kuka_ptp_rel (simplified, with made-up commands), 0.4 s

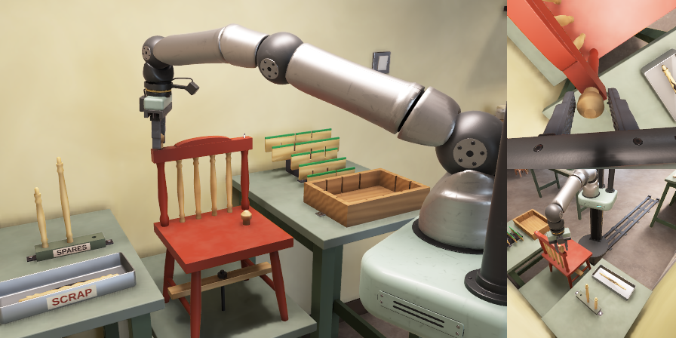R joints -15 65 -23 33 22 80 -38, 768 112 281, 8 2 -100, -64 76 -3, 39. Torso joints 584. Base. Camera -215 820 585, 65 -70 -30, -74 -68 -1

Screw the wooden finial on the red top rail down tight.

PTP_REL {A1 1.92, A2 -0.77, A3 7.35, A4 0.19, A5 -6.87, A6 -0.73, A7 -45.81}
